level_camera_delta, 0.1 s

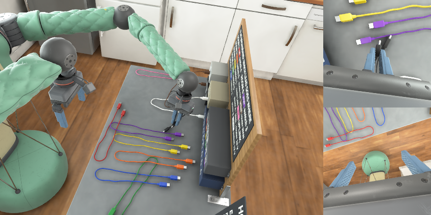R -234 594 533, 0 100 0, -23 0 -97, 110. L 131 848 723, -14 97 -22, -85 0 53, 11. Camera 902, 6 72 69, 100 -8 0

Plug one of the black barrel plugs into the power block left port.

R500500500 L499474504500470500489
